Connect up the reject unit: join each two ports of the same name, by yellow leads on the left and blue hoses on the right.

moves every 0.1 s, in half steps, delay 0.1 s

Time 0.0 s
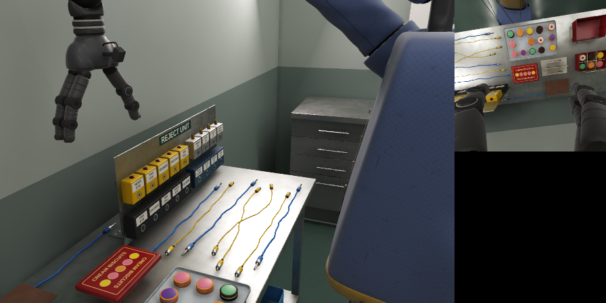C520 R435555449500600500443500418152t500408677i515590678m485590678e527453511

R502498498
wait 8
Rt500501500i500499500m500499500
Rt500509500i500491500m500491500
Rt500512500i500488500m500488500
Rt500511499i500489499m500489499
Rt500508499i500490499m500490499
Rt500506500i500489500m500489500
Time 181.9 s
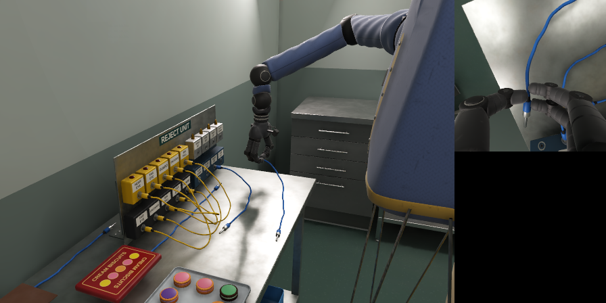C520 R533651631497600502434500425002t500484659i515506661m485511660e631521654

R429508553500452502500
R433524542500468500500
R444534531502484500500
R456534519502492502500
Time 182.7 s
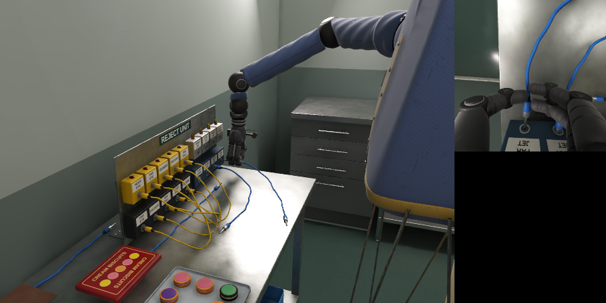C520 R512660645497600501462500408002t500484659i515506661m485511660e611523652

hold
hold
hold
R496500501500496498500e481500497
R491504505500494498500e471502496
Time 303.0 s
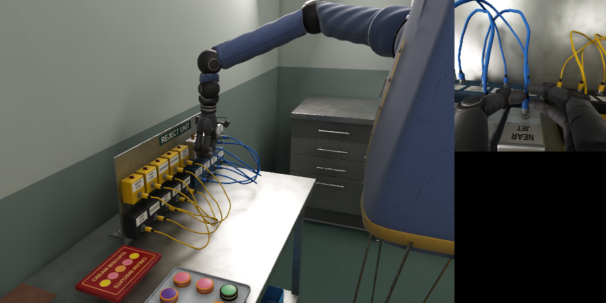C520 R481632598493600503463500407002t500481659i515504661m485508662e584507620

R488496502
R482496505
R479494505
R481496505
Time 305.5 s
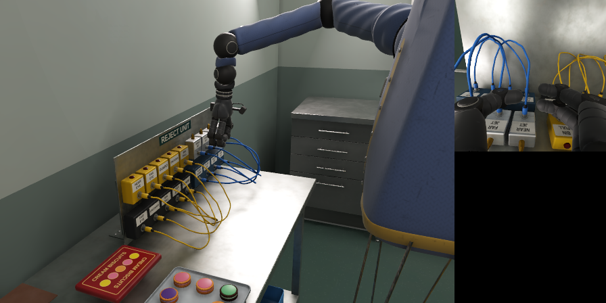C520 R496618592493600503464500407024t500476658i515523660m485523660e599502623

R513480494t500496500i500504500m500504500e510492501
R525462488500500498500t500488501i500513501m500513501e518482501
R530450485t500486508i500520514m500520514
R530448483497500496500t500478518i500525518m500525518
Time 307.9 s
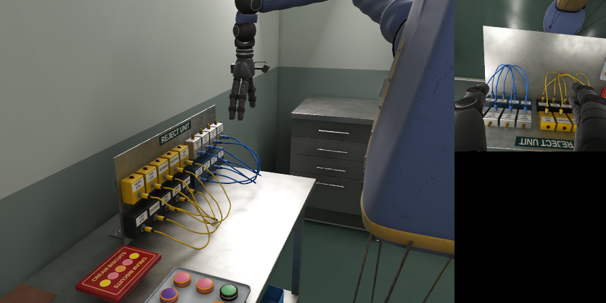C520 R518582583499600500464500407152t500408677i515591678m485591678e617478620

hold
hold
hold
hold
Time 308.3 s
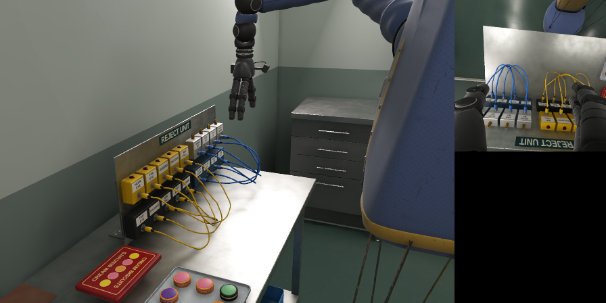C520 R518582583500600500464500407152t500408677i515591678m485591678e617478620

done
